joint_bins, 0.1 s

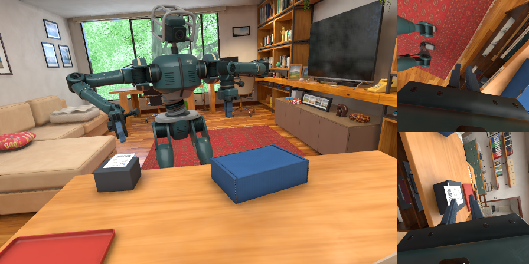R joints 87 80 -120 120 -28 -38 -149, 520 -341 138, 96 9 -26, 27 -9 96, 28. L joints 86 36 -84 101 -93 94 -23, 459 136 146, 1 0 -100, 100 5 1, 14. Torso joints 373. Base. Camera 1400 -282 377, -92 26 -29, 29 95 -7

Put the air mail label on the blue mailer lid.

117 122 128 121 108 120 145 58 128 128 128 128 128 128 128 32 128 128 128 128
